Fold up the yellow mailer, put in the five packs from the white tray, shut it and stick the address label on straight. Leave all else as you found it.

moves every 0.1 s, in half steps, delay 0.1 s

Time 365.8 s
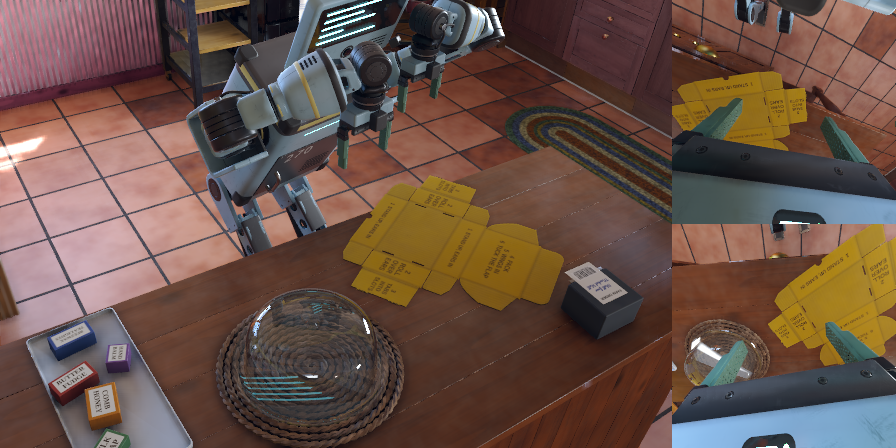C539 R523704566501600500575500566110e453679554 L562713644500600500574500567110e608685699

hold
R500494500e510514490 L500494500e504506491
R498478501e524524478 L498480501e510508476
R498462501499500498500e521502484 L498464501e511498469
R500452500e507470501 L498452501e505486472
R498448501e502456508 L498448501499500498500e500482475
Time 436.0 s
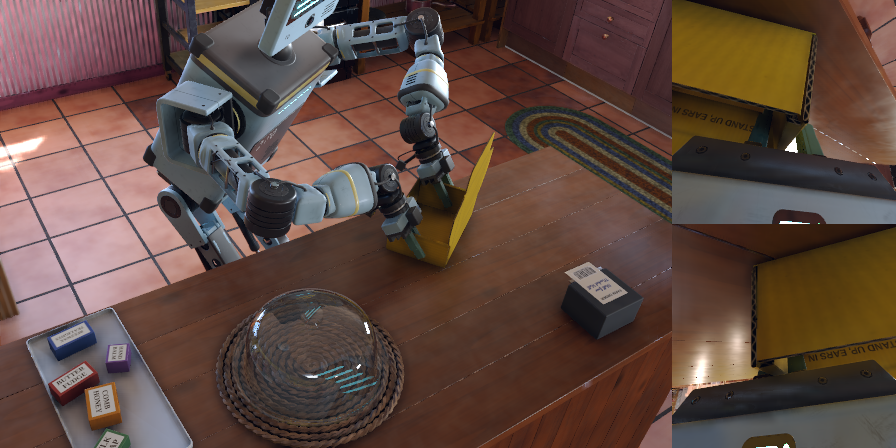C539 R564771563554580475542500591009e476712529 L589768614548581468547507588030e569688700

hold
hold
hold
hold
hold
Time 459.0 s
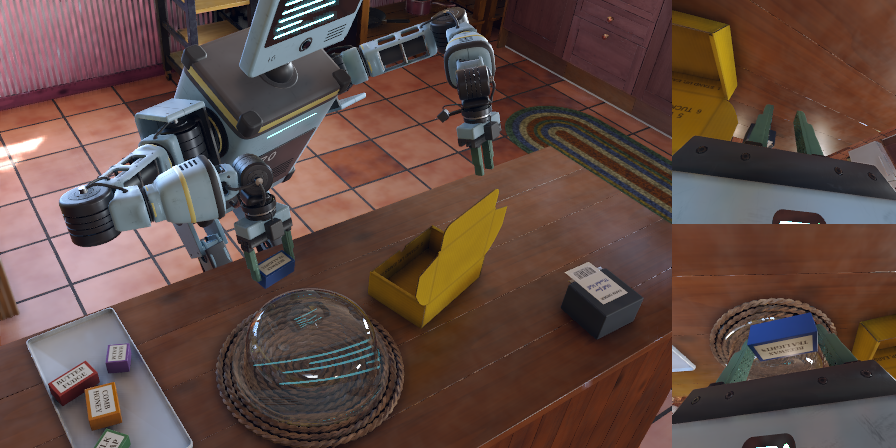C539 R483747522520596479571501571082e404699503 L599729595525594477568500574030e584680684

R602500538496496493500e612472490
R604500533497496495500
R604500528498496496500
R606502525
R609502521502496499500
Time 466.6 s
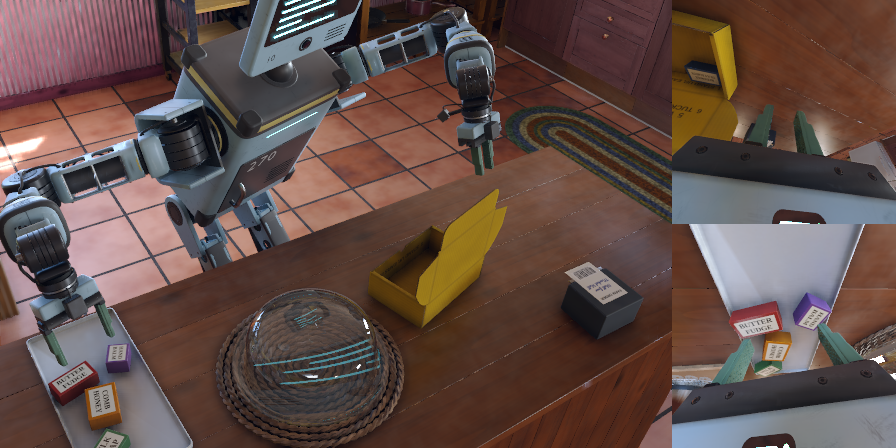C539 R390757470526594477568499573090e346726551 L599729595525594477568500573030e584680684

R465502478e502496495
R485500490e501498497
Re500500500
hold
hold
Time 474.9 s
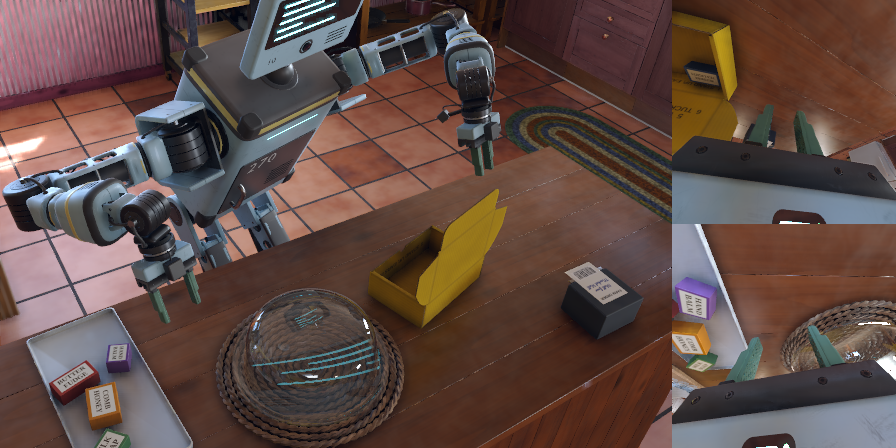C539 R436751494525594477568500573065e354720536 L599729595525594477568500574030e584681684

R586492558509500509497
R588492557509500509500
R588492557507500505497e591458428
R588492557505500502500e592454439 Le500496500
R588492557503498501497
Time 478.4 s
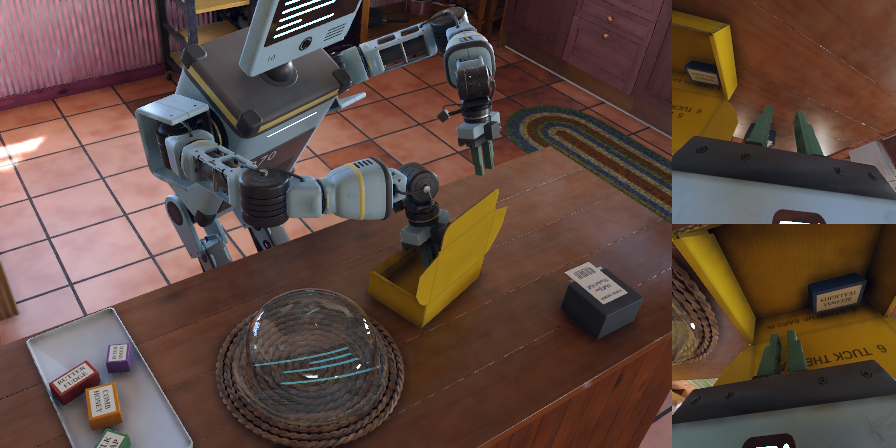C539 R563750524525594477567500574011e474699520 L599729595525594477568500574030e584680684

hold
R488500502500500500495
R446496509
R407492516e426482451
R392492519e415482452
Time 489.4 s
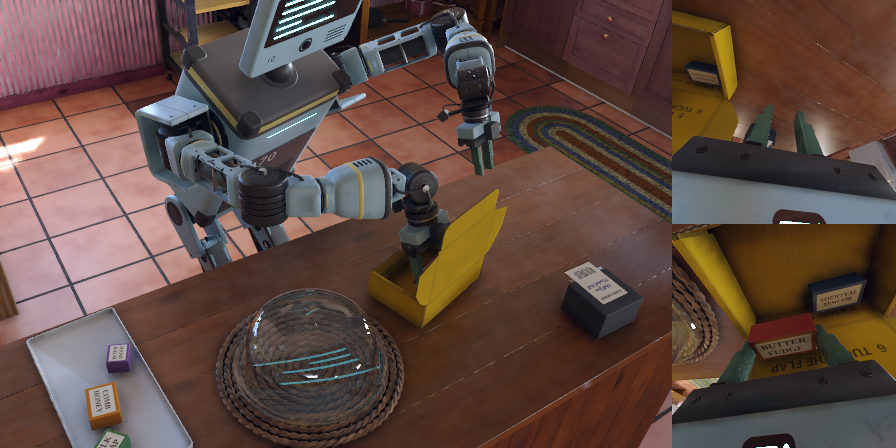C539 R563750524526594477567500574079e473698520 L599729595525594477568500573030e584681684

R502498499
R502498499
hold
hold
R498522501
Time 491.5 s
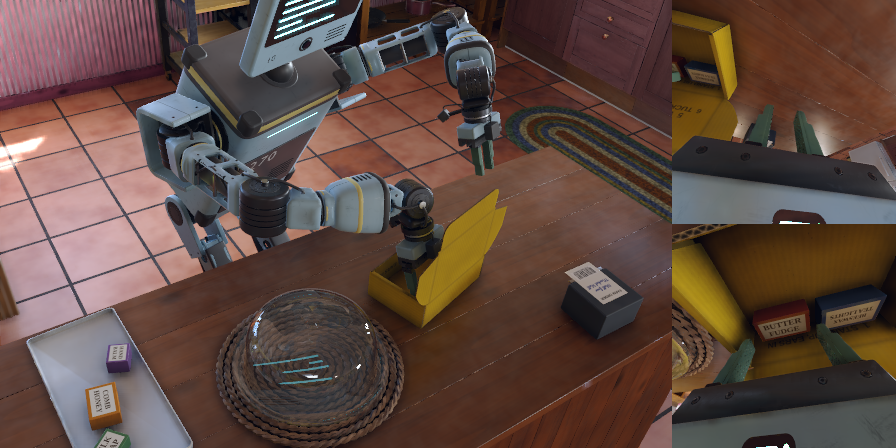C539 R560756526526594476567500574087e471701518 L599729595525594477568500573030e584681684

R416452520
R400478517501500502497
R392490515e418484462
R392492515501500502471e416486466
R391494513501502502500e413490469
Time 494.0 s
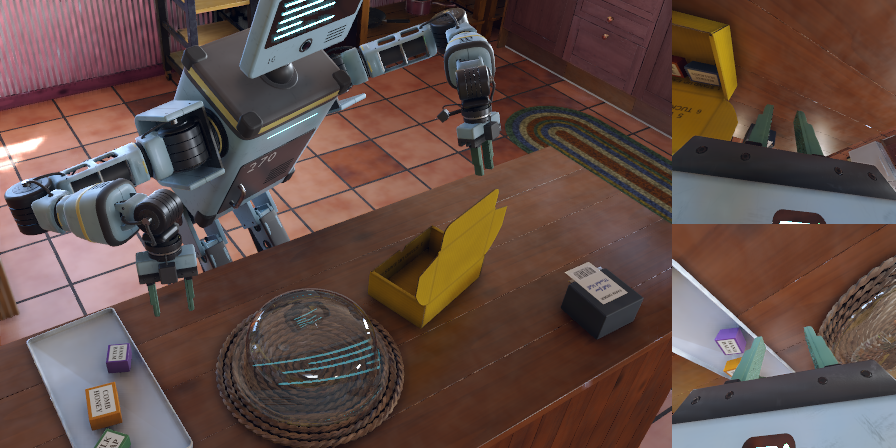C539 R427754493507597478597499525056e356720534 L599729595525594477568500573030e584681684

R406510448502518504500e474518541
R408510447501512502500e483510532
R414510451501506502500e484510529
R445504470
hold
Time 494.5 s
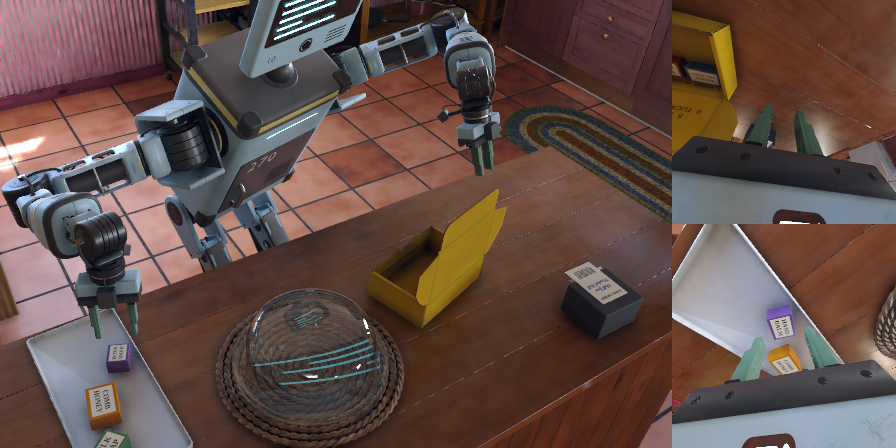C539 R402757480503598480599499514056e349724544 L599729595525594477568500573030e584681684

R500500500
hold
R502504499
R507522496
R511542492
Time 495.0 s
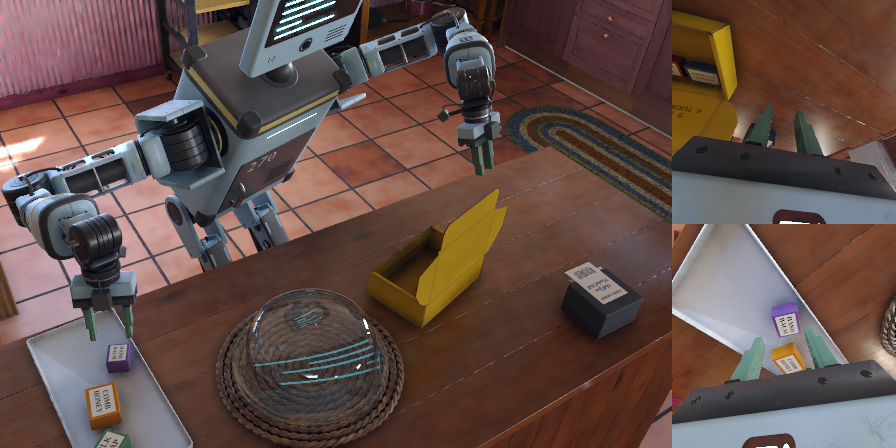C539 R402757479503598479599500514056e349724545 L599729595525594477568500574030e584681684

R510550490
R507550492500500500497
R503542494500500500496e502506499
R500532496
R499516498499500498497
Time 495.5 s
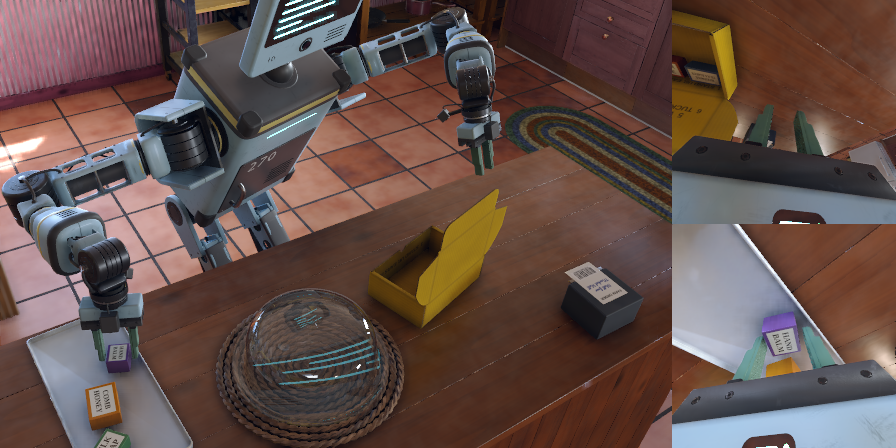C539 R404770477503598479599500514052e349724544 L599729595525594477568500574030e584681684

R500506500
R500500500500500500497
hold
hold
hold
R500500500500500500497
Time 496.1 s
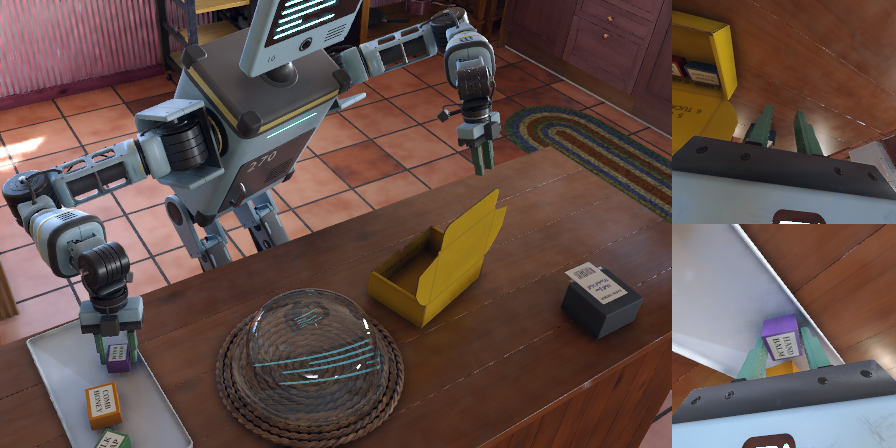C539 R403771477503598479599500514046e349724545 L599729595525594477568500573030e584681684

R500500500500500500496
hold
R500500500500500500497
R500486500
R500462500500500500496
R503446501500500500509
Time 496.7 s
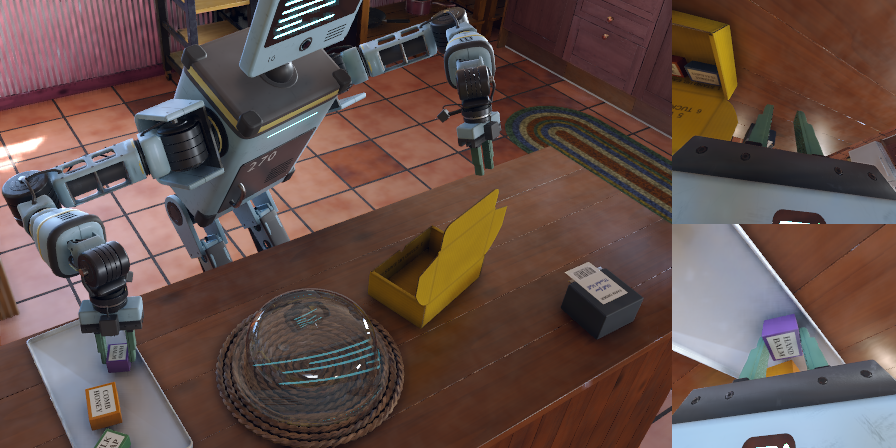C539 R403770477503598479599500514041e349724545 L599729595525594477568500574030e584681684

R501442502e506502490
R500454500e506502490
hold
R500496500
hold
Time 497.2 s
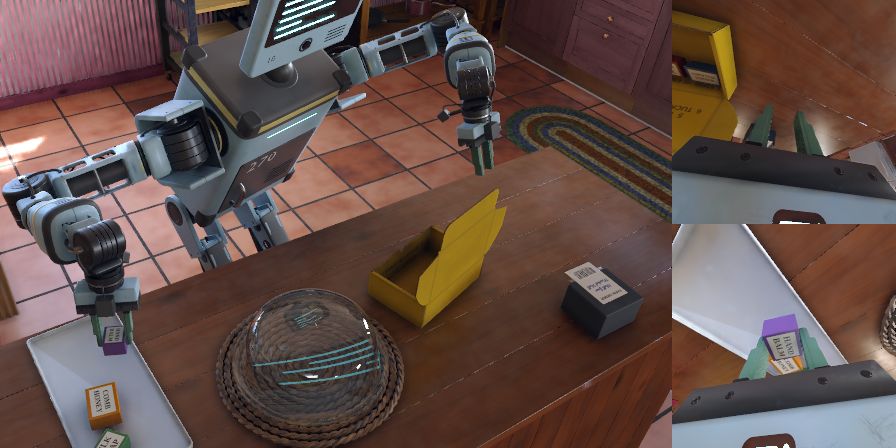C539 R404758477503598479599500514042e350723543 L599729595525594477568500574030e584681684

hold
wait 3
R540494524500492500500
R580488548500484500500
R594486556500480500500e520488466
R594486556502480499500e523492463
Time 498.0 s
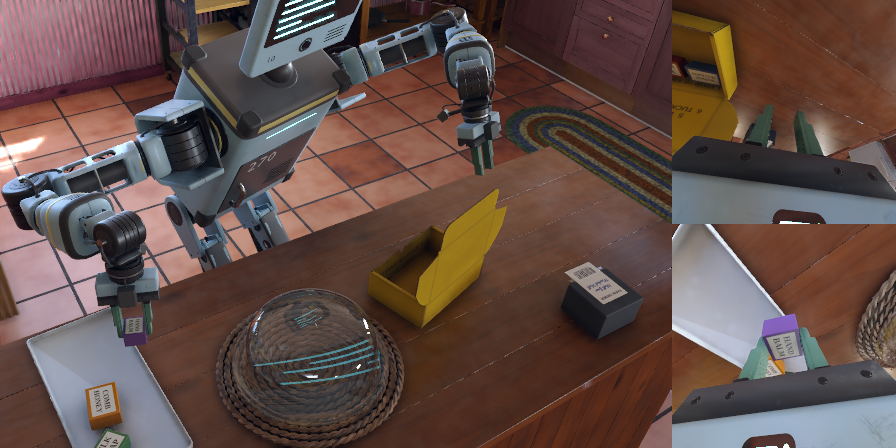C539 R415757484504598479598500522042e351722540 L599729595525594477568500574030e584681684

R594486556502482499500e530486454
R594486556500482500500
R595488558502480499500
R594484556502480499500
R592486557502482499500
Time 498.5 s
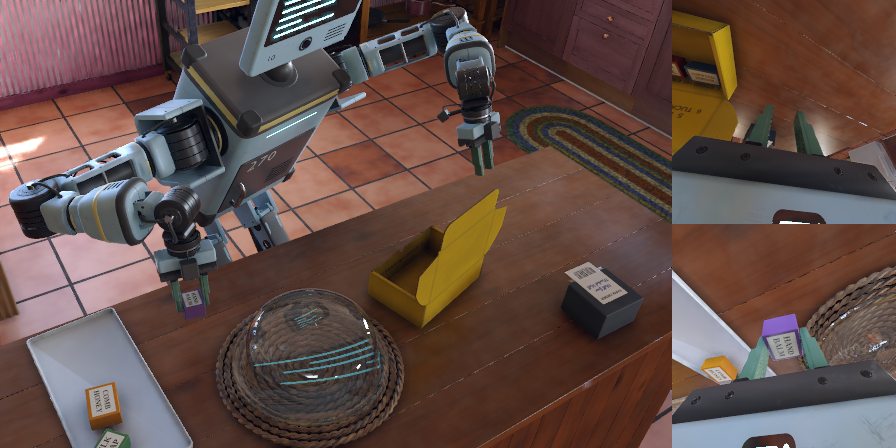C539 R440753499508598481592500539042e361716527 L599729595525594477568500574030e584680684

R594486556502482499500
R593486555499482498500
R594486556499482498500
R594486556502480499500
R593486555502480499500e602454461
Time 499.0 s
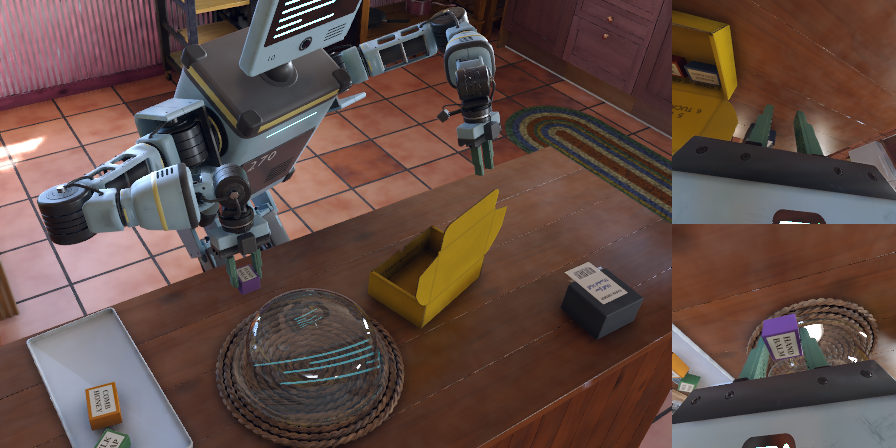C539 R466749514511598482584500554042e382706511 L599729595526594477568500574030e584680684

R595490551502482499500
R598492547502482499500
R601496541500482500500
R603498535499482498500e610474493
R604500533501482497500e603478501
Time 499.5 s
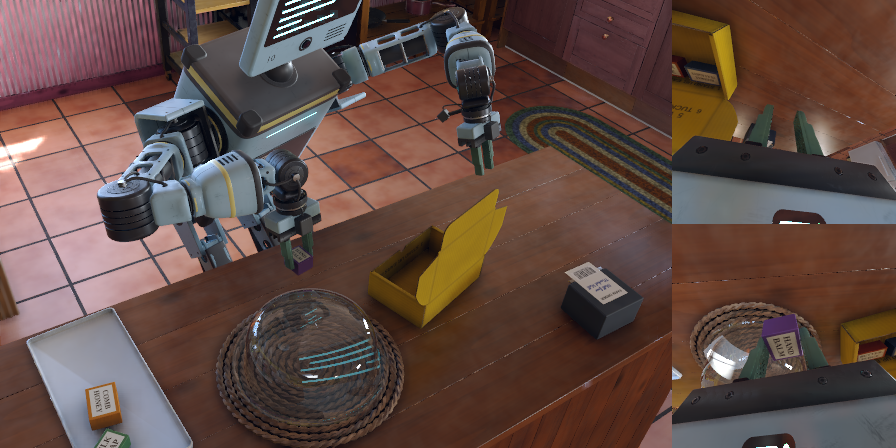C539 R494747527514598485573500568042e413696503 L599729595526594477568500574030e584680684

R603500531502486499500
R604502524500492500500
R607506517
R608510508
R608512503e592502532
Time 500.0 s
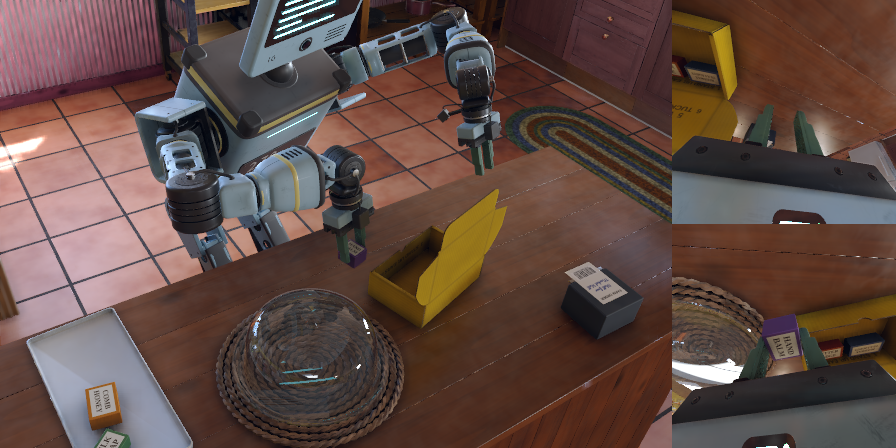C539 R526748534515598486567500574042e448693507 L599729595526594477568500574030e584681684

R608512499
R601512498
R561508499
R519502497
hold
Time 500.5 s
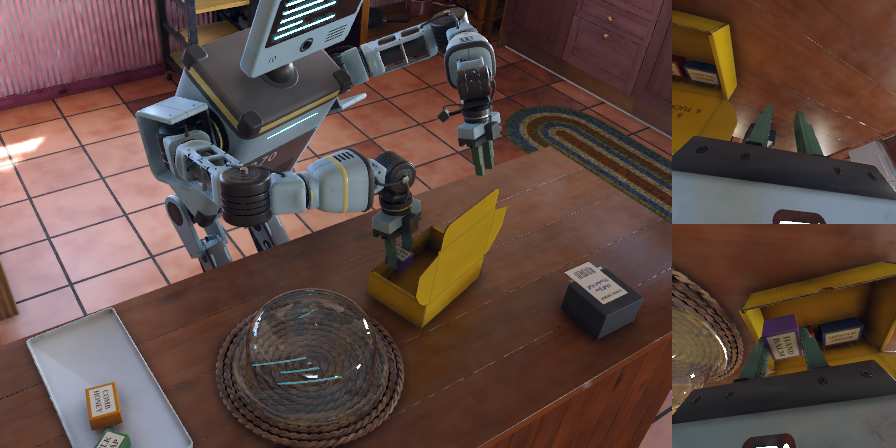C539 R546750534515598486567501574042e465695515 L600729595525594477568500574030e584681684

hold
hold
hold
R502522499
R503546496
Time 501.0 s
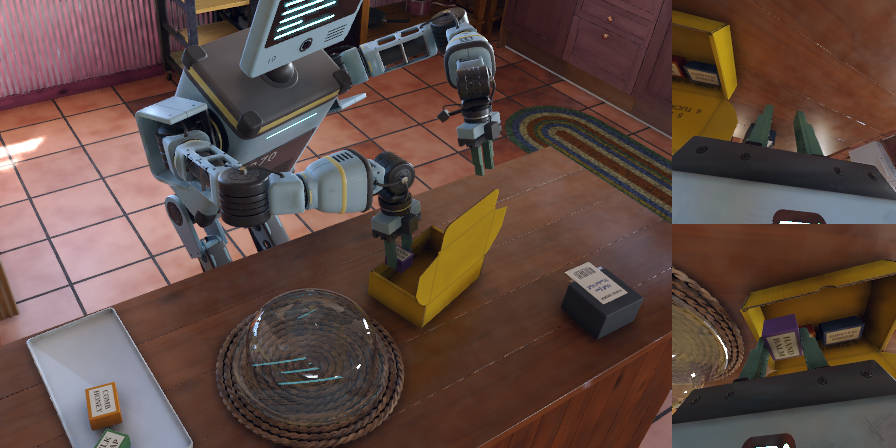C539 R546751534516598486567500574042e465695515 L599729595525594477568500574030e584681684

R501556497
R500554500e500524496
R500552500e501522497
R500552500e504520500
R502540499
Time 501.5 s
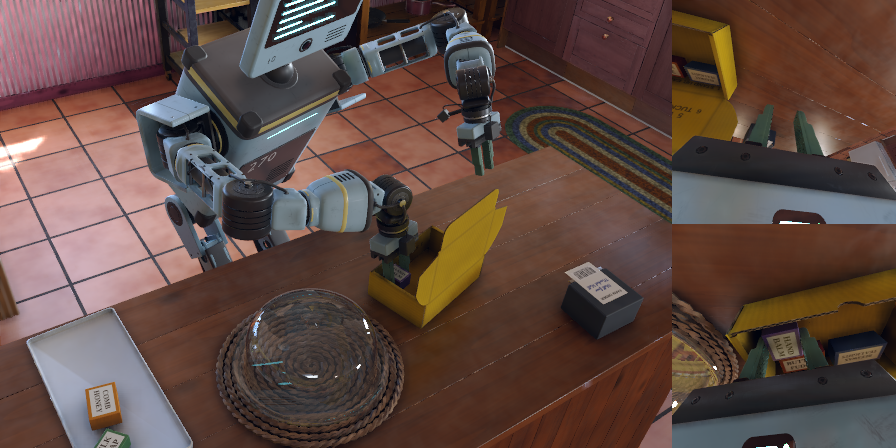C539 R546767533516598485567500574042e466703514 L599729595526594477568500574030e584681684

R498530501502500499510
R500512500502500499508
hold
hold
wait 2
R502454499
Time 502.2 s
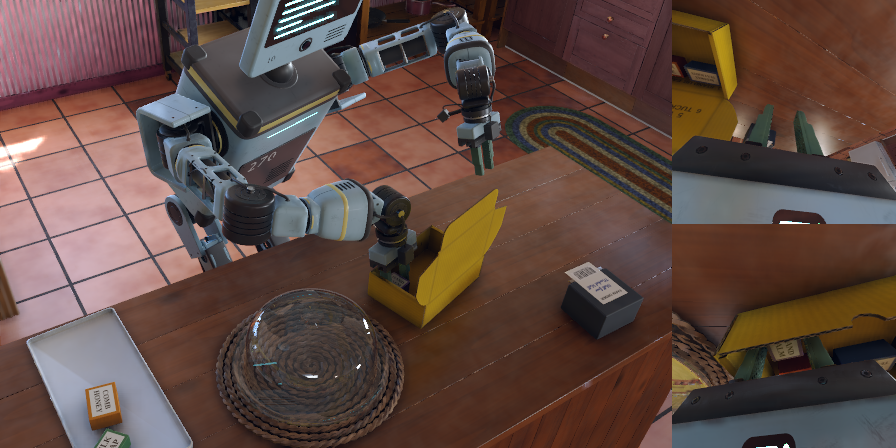C539 R546771533516598486567500574050e466705514 L599729595525594477568500574030e584681684

R501410497
R487400493
R466422491e465456489 Le500500500
R434450495e443462478
R406476503
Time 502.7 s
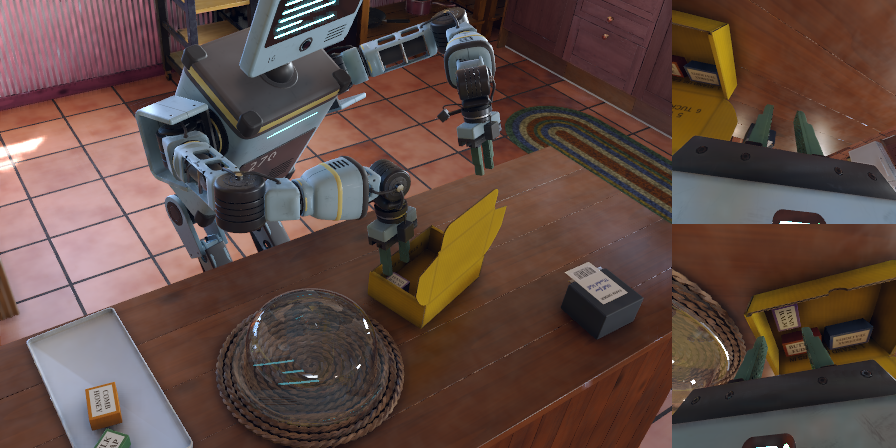C539 R542752532516598486567499574050e462696512 L599729595525594477568500574030e584681684

R393490508498500501500
R392492506498500501519
R392494497
R393496487501502502500
R395498474501506502500e395506486
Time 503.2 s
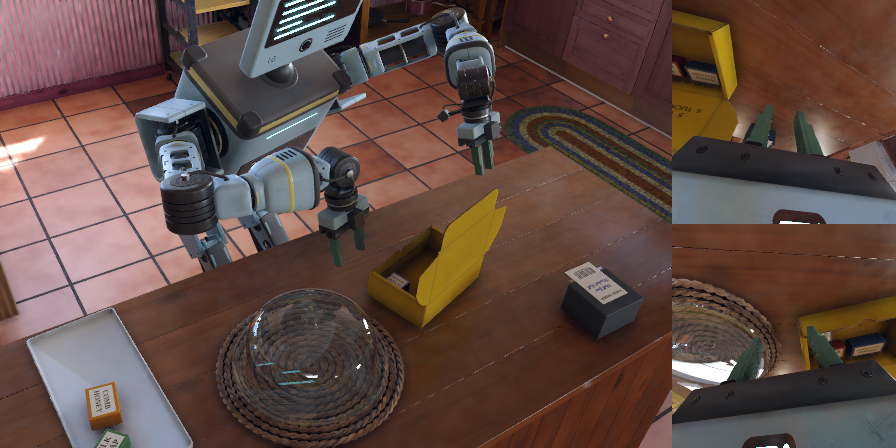C539 R515748533516598485567500574069e438693504 L599729595525594477568500573030e584681684

R398500466500510500500e390510493
R398502462500512500500e385516501
R400502461501512502500
R402500457501512502500
R404502452498512501500
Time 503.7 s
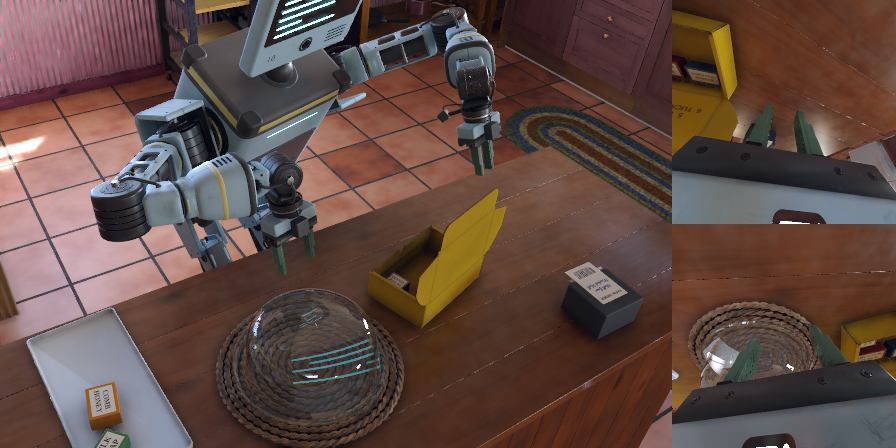C539 R486748524515598485573499568069e407697503 L599729595525594477568500573030e584681684

R410506442498512501500
R418508435501512502500
R419508430501512502500
R420508427498510501500
R422508426498512501500
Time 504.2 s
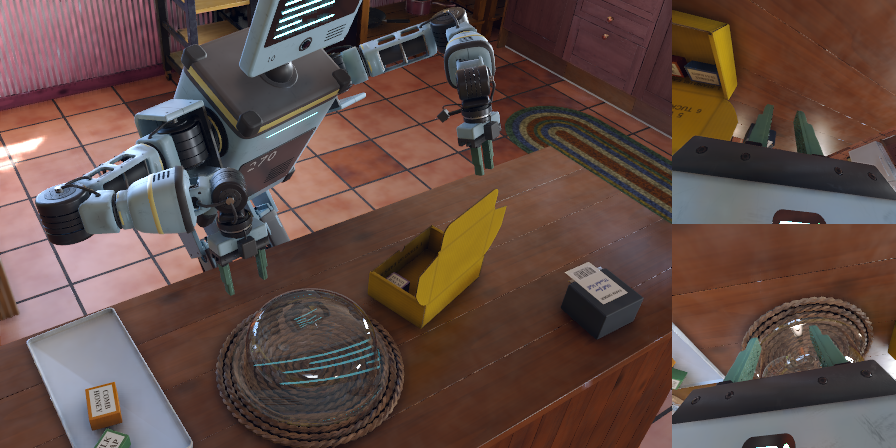C539 R462749508513598484580499559069e378707513 L599729595525594477568500573030e584681684

R422510426498512501500
R422510426498512501500e454526541
R422508426498512501500e464524538
R423508428498512501500e471520531
R423508428500512500500e477514526
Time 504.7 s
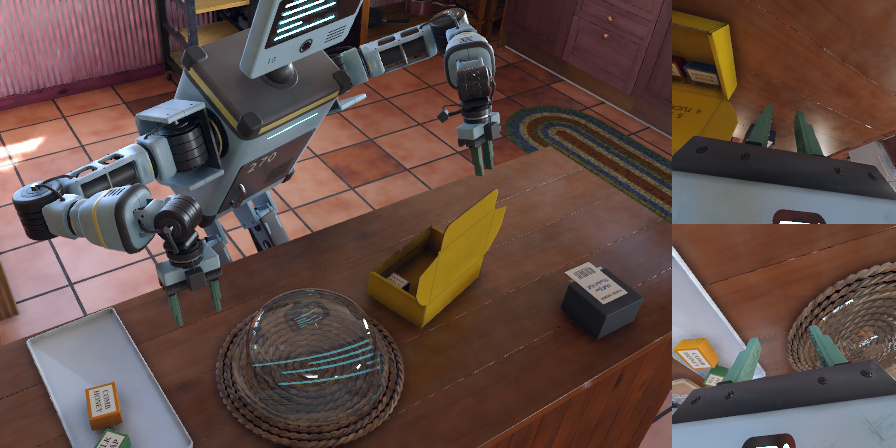C539 R440752488511598482586500550069e363715525 L599729595525594477568500573030e584681684

R422510426500512500500e484512520
R422510426498512501500e486510517
R422510426498512501500e491508512
R423508428498510501500
R422508426498508501500
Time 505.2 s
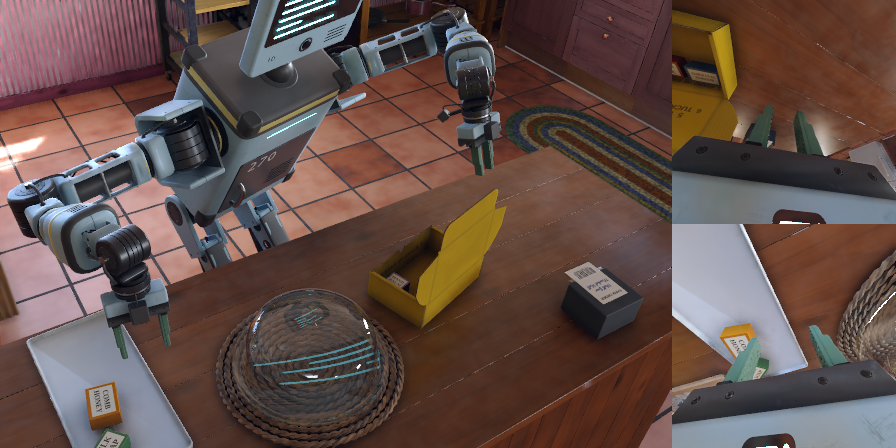C539 R416755466509598481592499540069e358718530 L599729595525594477568500573030e584681684

R425508429498506501500
R445506448498504501500
R468504470
R488500486
hold
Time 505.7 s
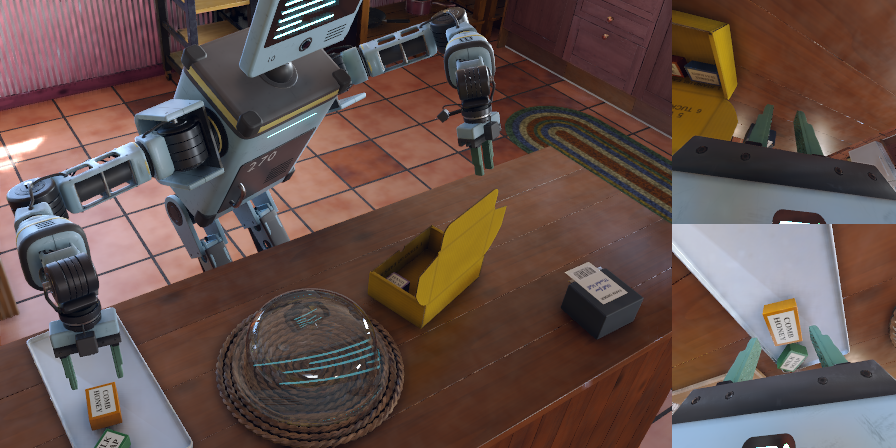C539 R401757453508598480593500536069e359717529 L599729595525594477568500573030e584681684

R502500499500500500500
hold
R502504499
R506520494
R510540490
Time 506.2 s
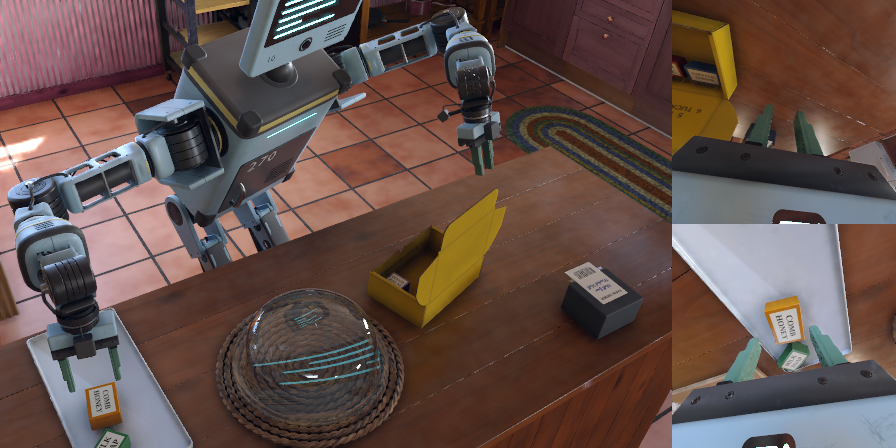C539 R401757452508598480593500536069e359717529 L599729595525594477568500574030e584681684

R510552490
R506552490500502500497e508506494
R503544494
R503532496500500500497
R502518499
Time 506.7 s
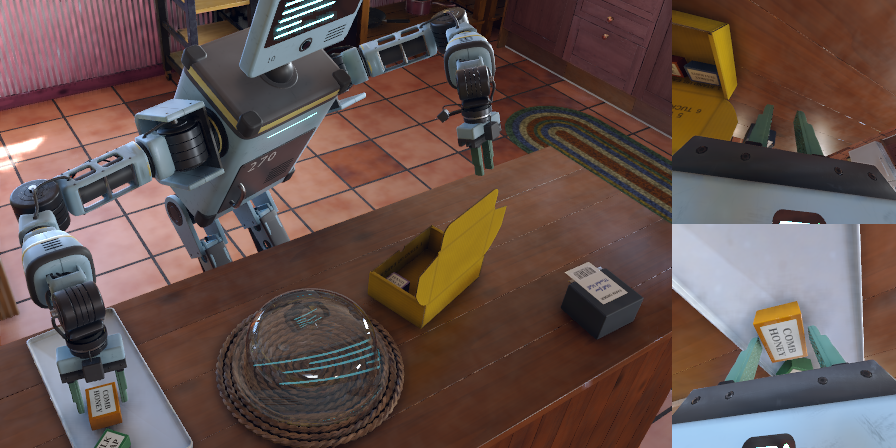C539 R403770449507598480594500535062e361717527 L599729595525594477568500573030e584681684

R502504499500500500497
hold
R498498501500500500497
hold
R500500500
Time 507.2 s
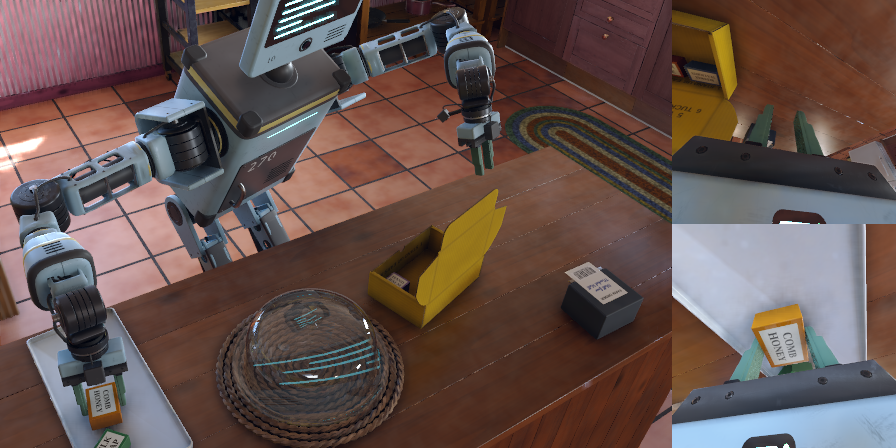C539 R403771449507598481594500535056e361717527 L599729595525594477568500573030e584681684

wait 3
R500500500500500500497
R500500500500500500496
hold
hold
R500486500
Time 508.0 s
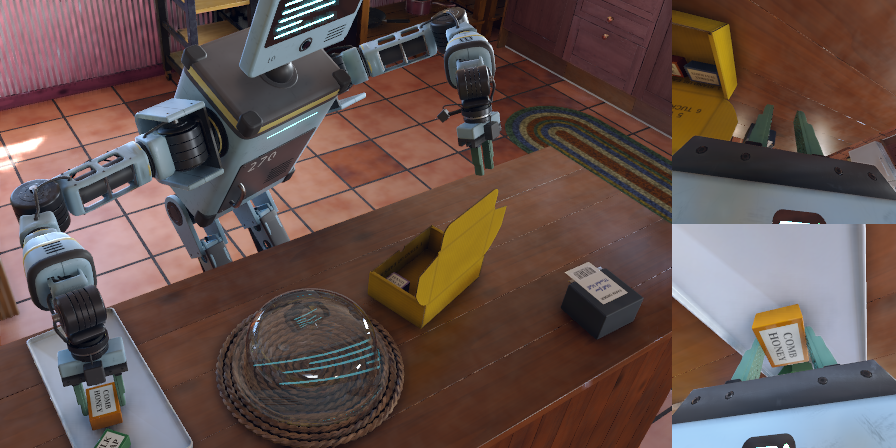C539 R403771449507598481594500535054e361717527 L599729595525594477568500574030e584681684

R500462500500500500496
R500444500499500498509
R500438500
R500454500
R500480500
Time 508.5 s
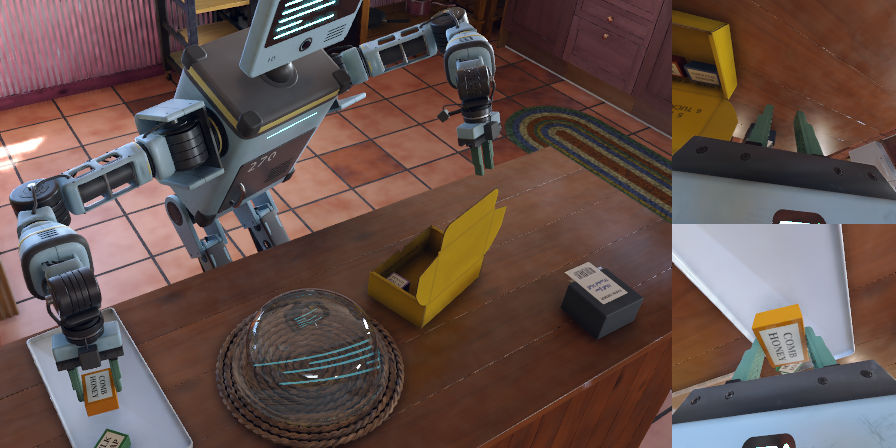C539 R403759449508598480594499535054e361716527 L599729595525594477568500574030e584681684

hold
R500498500
hold
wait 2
R532494530500496500500
R564490563500492500500
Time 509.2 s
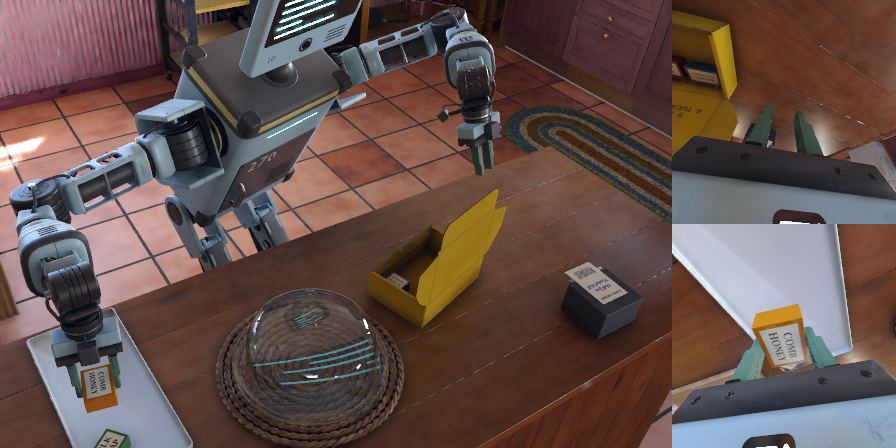C539 R406758452508598480593499536054e361716527 L599729595525594477568500574030e584681684

R576486577501490502500e494512510
R577486579500490500500
R577488576500490500500
R576488577502490499500
R578486578502488499500
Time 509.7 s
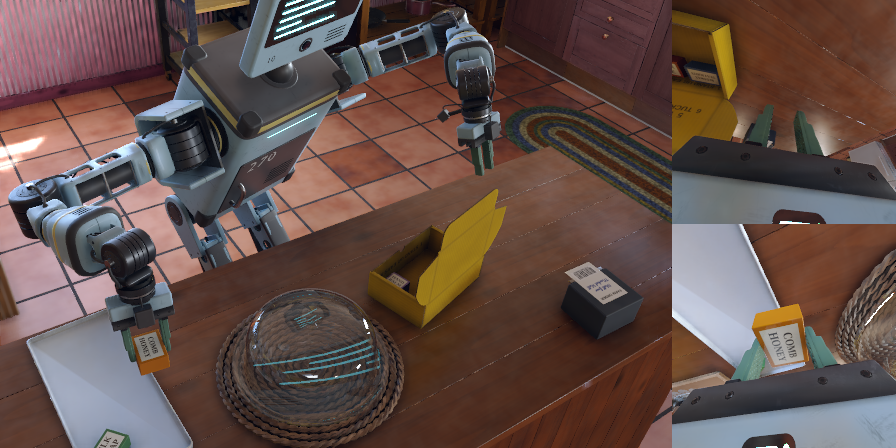C539 R424755470509598480590501544054e360717528 L599729595525594477568500574030e584681684

R576488577502490499500
R576488577502490499500
R577486576502490499500
R576486575502490499500
R576488577502490499500
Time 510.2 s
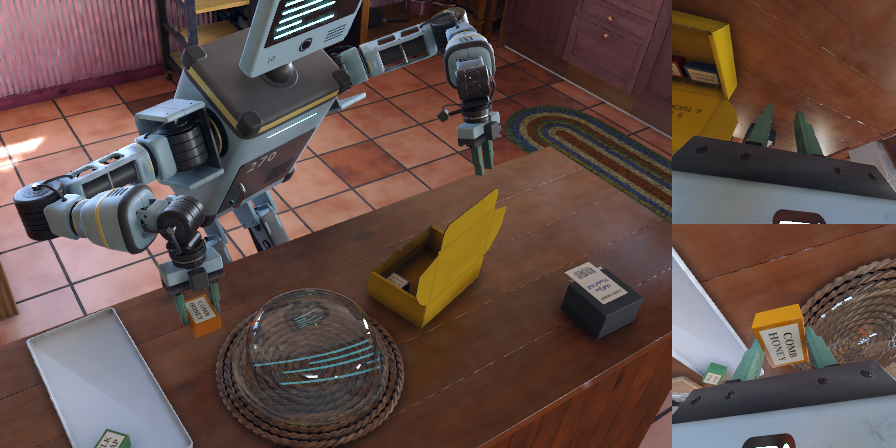C539 R448751493512598482585500553054e368712520 L599729595525594477568500574030e584681684

R575488576500490500500
R576488575500490500500e563466457 Le500500500
R576488573502490499500
R577486572502490499500
R582490567503490501500
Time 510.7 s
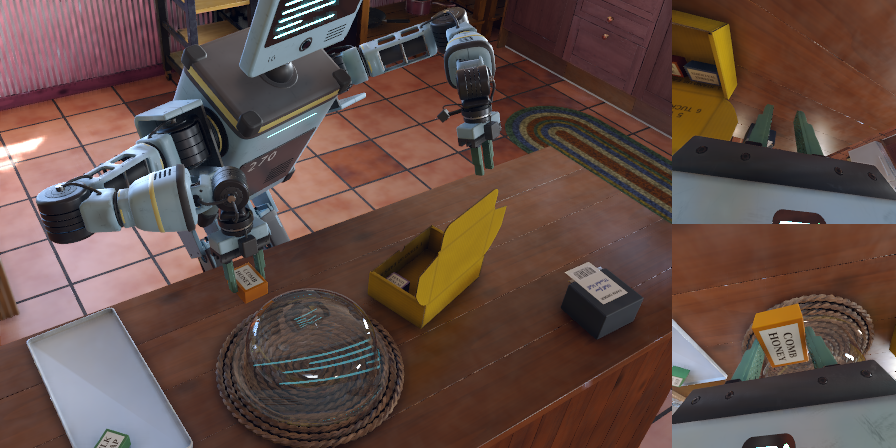C539 R469747514513598483580500561054e386703509 L599729595526594477568500574030e584681684

R588492562502490499500
R594496552500490500500e608460474
R598498543500490500500e613464482
R600498537501490497500e613470494
R599500540501490497500
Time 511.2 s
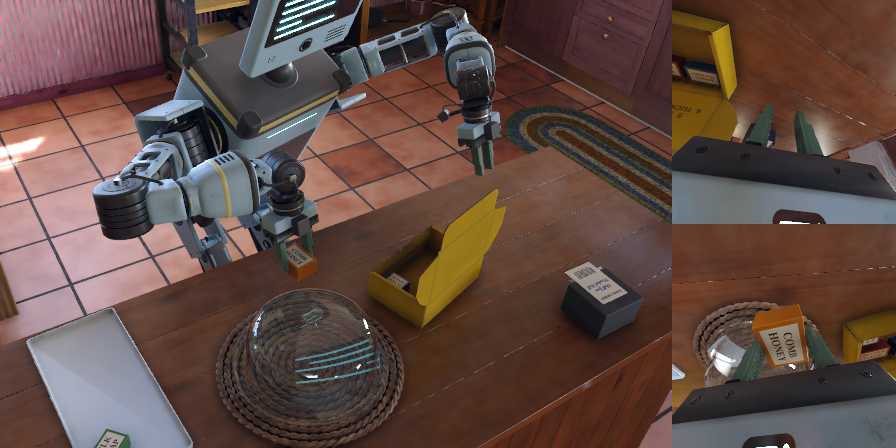C539 R495747527514598485574500568054e417694503 L599729595525594477568500574030e584681684

R599500540500490500500
R600500537500490500500
R601502536501490497500
R599504536501492497500e599494528
R599504536e595494533
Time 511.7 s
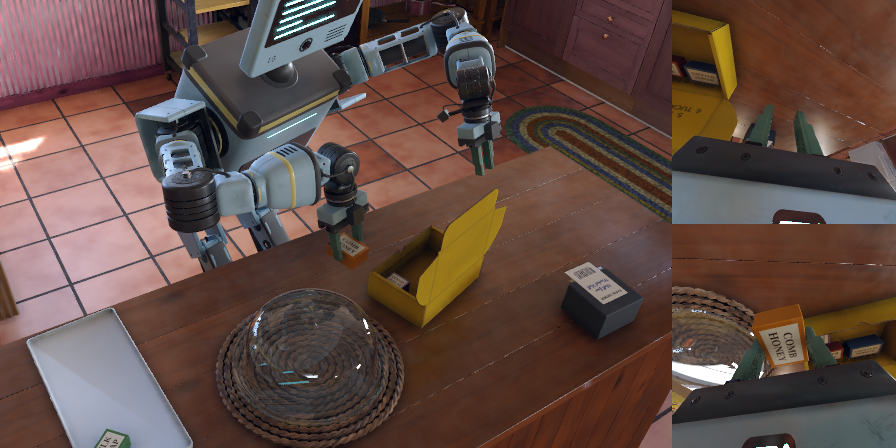C539 R522747538515598486567500574054e447691507 L599729595525594477568500574030e584681684

R600504535500498500500e593500538
R601506536e593504546
R600508535e589506552
R600506535
R599506533
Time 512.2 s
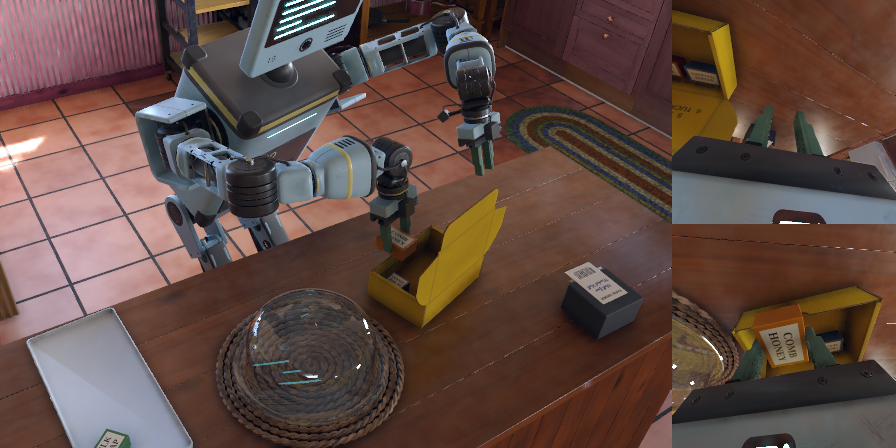C539 R550749548515598486567500575054e473692521 L599729595526594477568500574030e584681684

R599506533
R594506531
R558502519
hold
hold
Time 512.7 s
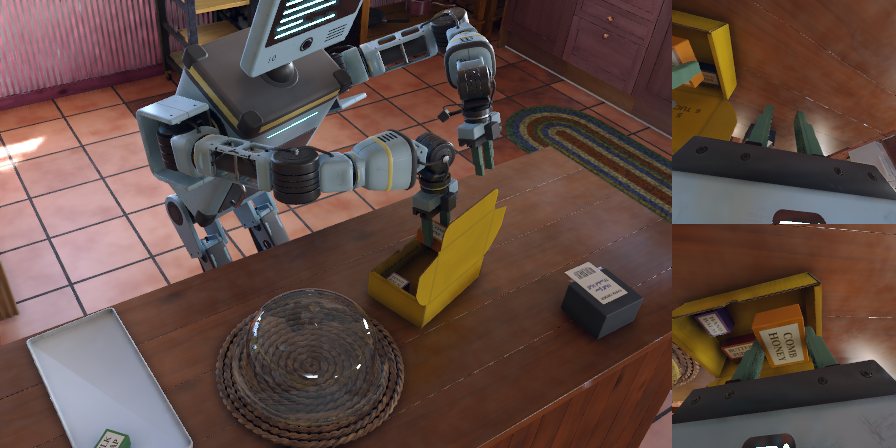C539 R569750555515598486567500574054e488696535 L600729596525594477568500574030e584681684

R499498494
hold
hold
R502522499
R502546499e504518500
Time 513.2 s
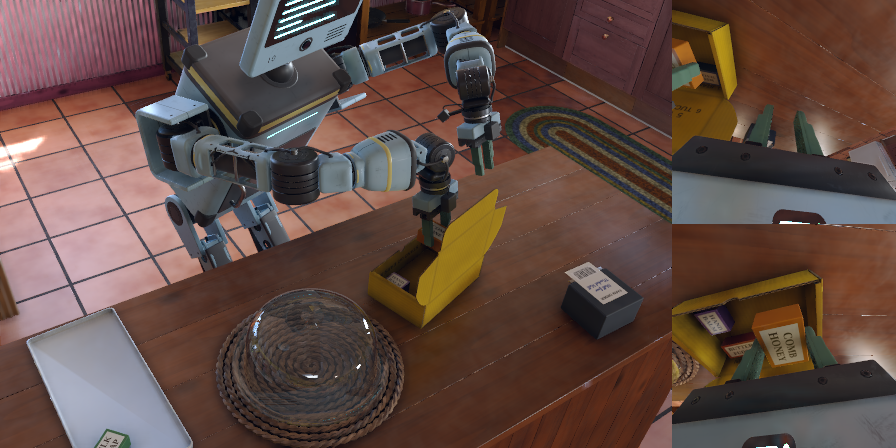C539 R569751554516598486567500575054e488696535 L599729595525594477568500574030e584681684

R502556499e501522497
R500554500e500526496
R498552501e504526498
R500550500
R500540500
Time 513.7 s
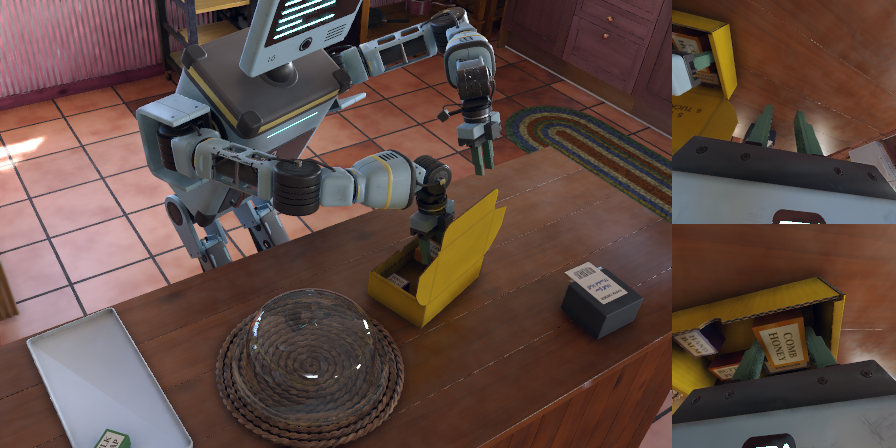C539 R569767554516598486567500575054e489704535 L599729595525594477568500574030e584681684

R500528500500500500510
R500514500500500500508
hold
hold
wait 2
R502454499
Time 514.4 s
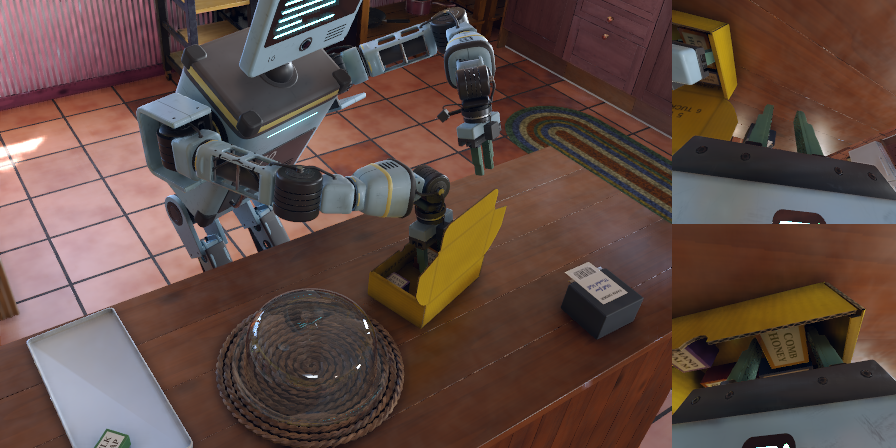C539 R569771554516598486567500575062e489707535 L599729595525594477568500574030e584681684

R500410496
R483402484e478442485
R460422476
R431452469
R410480467
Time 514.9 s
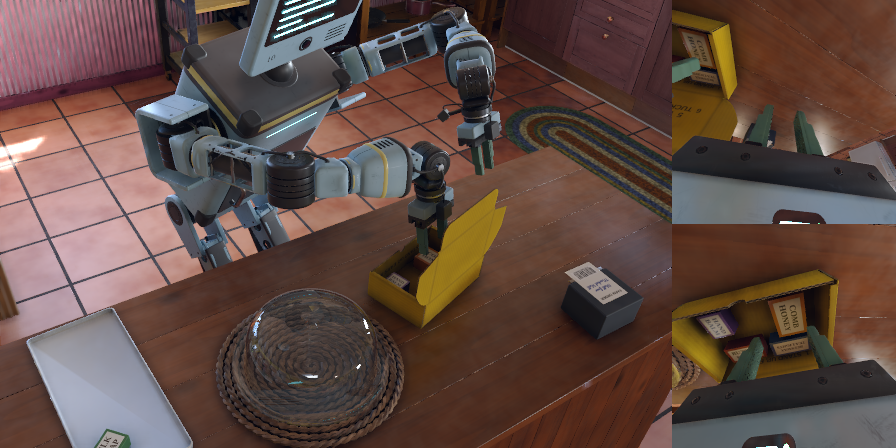C539 R565752551516598486567500575062e484696531 L599729595525594477568500573030e584680684

R397492465e416480432
R395494466
R396496467
R396494467500502500497
R396496467
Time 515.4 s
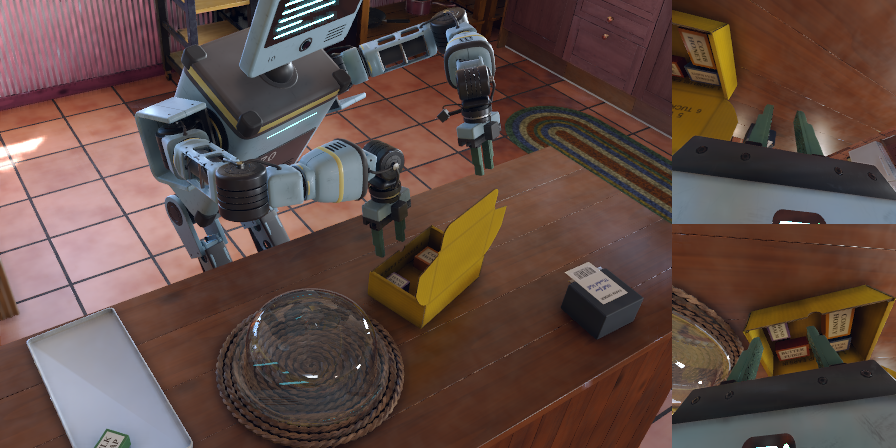C539 R538749542516598486567500575062e461692513 L599729595525594477568500573030e584681684

R395496466501506502500e402492466
R399496464501514502500
R398498462499520503500
R399500459499522503500
R399500459500522500500
